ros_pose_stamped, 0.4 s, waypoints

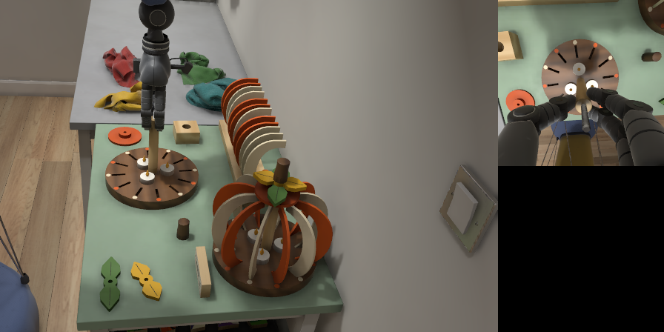R 638 -74 185, 0 -3 -100, -11 -99 3, 12, tips 0 -18 176, 15 18 178, -15 16 178. Base. Camera 580 -1170 830, 23 79 -57, 97 -19 13
pose: {position: {x: 0.6380, y: -0.0740, z: 0.1849}, orientation: {x: 0.998, y: -0.054, z: 0.003, w: 0.015}}
gripper: {position: 0.0120}
thumb: {thumb_x: 0.0000, thumb_y: -0.0178, thumb_z: 0.1764}
index: {index_x: 0.0152, index_y: 0.0176, index_z: 0.1782}
middle: {middle_x: -0.0152, middle_y: 0.0157, middle_z: 0.1781}
base: {forward: 0.0000, left: 0.0000, turn_left: 0.000}

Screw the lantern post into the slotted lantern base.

pose: {position: {x: 0.6416, y: -0.0756, z: 0.1847}, orientation: {x: 0.895, y: -0.446, z: -0.005, w: 0.014}}
gripper: {position: 0.0000}
thumb: {thumb_x: 0.0000, thumb_y: -0.0094, thumb_z: 0.1733}
index: {index_x: 0.0152, index_y: 0.0090, index_z: 0.1752}
middle: {middle_x: -0.0152, middle_y: 0.0111, middle_z: 0.1767}
